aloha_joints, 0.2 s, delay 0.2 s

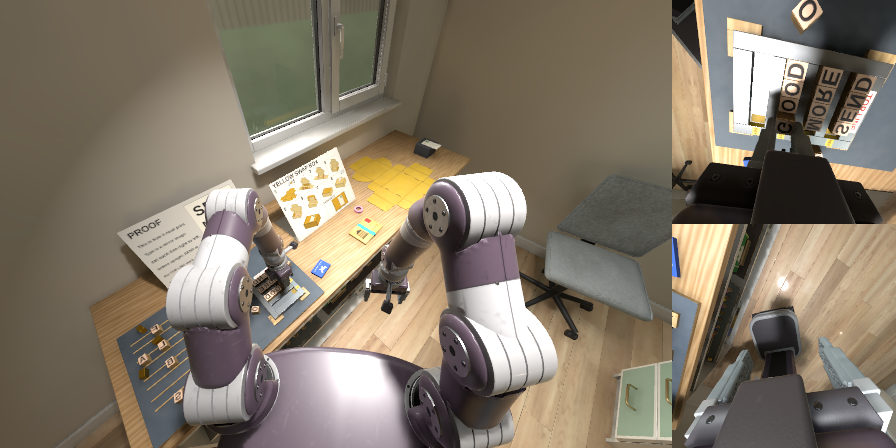R joints -15 18 20 127 0 15 15, 330 -117 179, 0 0 -100, 0 -100 0, 94. L joints 8 35 38 92 0 15 132, 415 238 69, 0 0 -100, 64 77 0, 24. Torso joints 758. Base. Camera 22 7 853, 67 5 -74, 8 -100 0
[0.135, 0.609, 0.662, 1.604, -0.002, 0.269, 2.312, 0.25, -0.260, 0.323, 0.341, 2.222, -0.002, 0.256, 0.262, 1.00, 0.758, 0.000, 0.000, 0.000]

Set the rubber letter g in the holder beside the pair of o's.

[0.137, 0.619, 0.662, 1.597, -0.003, 0.266, 2.310, 0.13, -0.260, 0.323, 0.341, 2.222, -0.001, 0.257, 0.261, 1.00, 0.758, 0.000, 0.000, 0.000]
